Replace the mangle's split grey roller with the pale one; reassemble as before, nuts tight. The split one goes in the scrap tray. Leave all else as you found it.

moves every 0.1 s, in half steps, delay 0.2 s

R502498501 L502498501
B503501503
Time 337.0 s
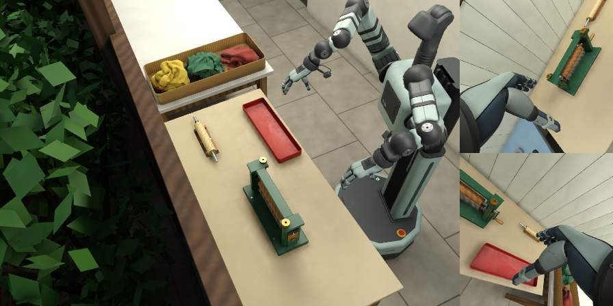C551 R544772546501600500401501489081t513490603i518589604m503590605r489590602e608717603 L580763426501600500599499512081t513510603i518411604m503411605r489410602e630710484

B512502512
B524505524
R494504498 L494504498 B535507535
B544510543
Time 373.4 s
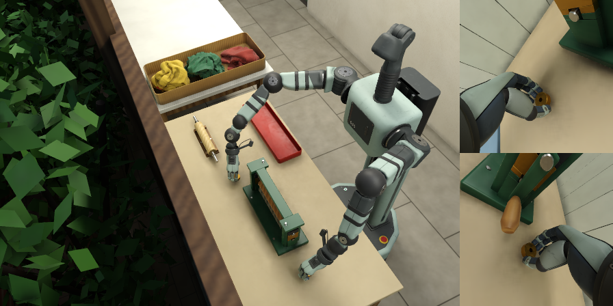C551 R474865508501600500488500401027t514522605i517563605m503560605r490556602e523779570 L543865390500600500592500538028t513481604i519441606m503441606r490447602e587753417

R517432487500518500500t499486500i500512500m500511500r500514500 L493428522500502500500t499511500i499490499m500489499r500486500
R523412482500528500500t499488500i501510500m500510500r500512500e508450533 L490410535t500510500i499491499m500490499r500487500
R531404478500536500500t500493500i501505500e510450530 L486402542500502500500
R532400476502538501500i501501500e512448521 L484400548500502500500t500503500i500497500
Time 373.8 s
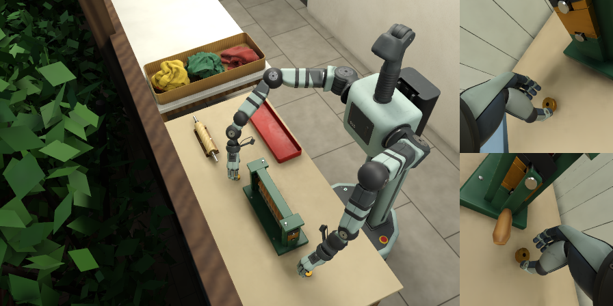C551 R475857507501600500482500402047t513511604i517573605m503568605r490567602e523773573 L542856392500600500593500538045t513489604i518432606m503432605r490434602e589745420

R532404474502538501500i500499500 L484402545500504500500
R531402471500540500500i500498500 L482402544
R534408470500538500500i500497500 L483406547
R538410466500538500500 L481408553500502500500
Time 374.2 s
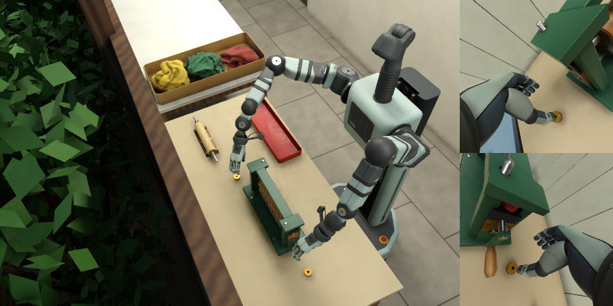C551 R481837502501600500457500410059t513504604i518577605m503575605r489575602e526762579 L538835401500600499593501536058t513496604i518426605m503425605r490425602e594729432

R543418462500538500500 L479416559500504500500
R553436452500538500500 L471436573501504498500
R560458442500538500500 L466462587501504498500
R560484442500536500500e506476420 L466488584
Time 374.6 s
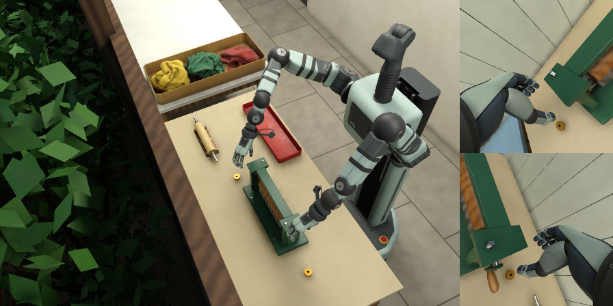C551 R488819495501600500433500425058t513504604i518575605m503575605r489575602e529750576 L534816412499600499594501534058t513496604i518426605m503425605r490425602e600718445

R553500447500532500500e506488420 L470504575
R546510457501524498500 L475514561500502500500
R539510464500520500500 L483516550
R528506476500514500500 L491512533
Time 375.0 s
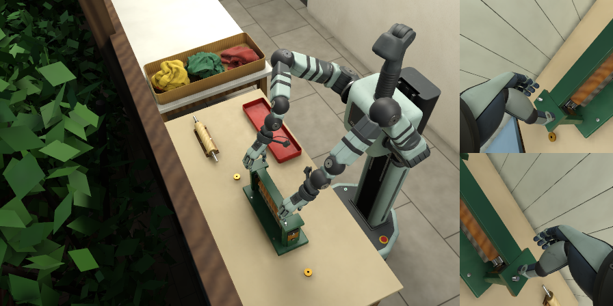C551 R500814483501600500417500445058t513504604i518575605m503575605r489575602e531744561 L527812429500600500594500533058t513496604i518426605m503425605r490425602e598716457

R519502484500508500500 L495508521
R509500494500504500500 L497502510
hold
hold
